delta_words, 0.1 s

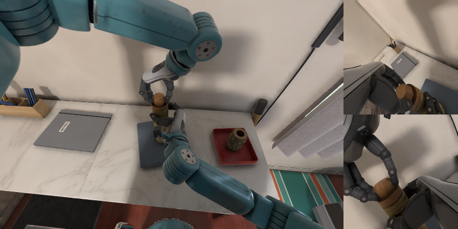R -42 378 335, -68 29 67, 70 1 71, 46, tips 15 15 124, 21 75 125, 4 77 125. L -41 314 332, 0 100 0, 98 0 -19, 30, tips 14 -23 125, 21 -69 126, 4 -68 126. Base. Head 5 50. Camera 582, 0 77 64, 100 0 0

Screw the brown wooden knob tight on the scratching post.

R right 0 tipaway 0 close 15t504540487i499474493m500484496 L down 1 cw 19 close 16t503478493i500511496m501502497 B500500500
